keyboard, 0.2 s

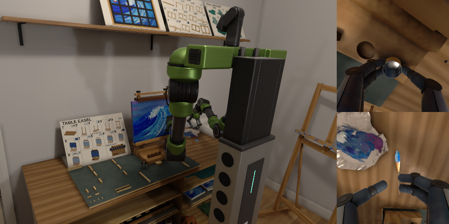R 244 655 1729, 0 100 0, 72 0 -70, 21, tips 0 -19 129, 12 18 130, -12 18 130. L 87 707 1461, -2 100 0, 46 1 89, 31, tips 0 25 145, 12 -24 146, -12 -24 146. Base. Camera 773, 2 29 96, 100 -6 0

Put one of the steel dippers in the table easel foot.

R> a6 f19 s12 L> x15
